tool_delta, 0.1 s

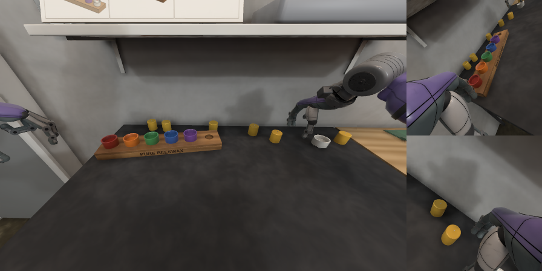R 335 253 406, -1 100 0, -1 0 100, 67, tips 15 6 124, 24 87 126, 6 88 126, -10 40 66. L -424 212 254, 0 100 -1, -58 0 -81, 67, tips 15 -6 125, 24 -87 125, 6 -88 125, -10 -40 66. Base. Head 0 35. Camera 334, 0 57 82, 100 0 0

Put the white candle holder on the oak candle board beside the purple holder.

R456499502500499505501t500500500i500499500m500500500r500500500 L500500500500500500501t500500500i500500500m500501500r500500500 B500500500
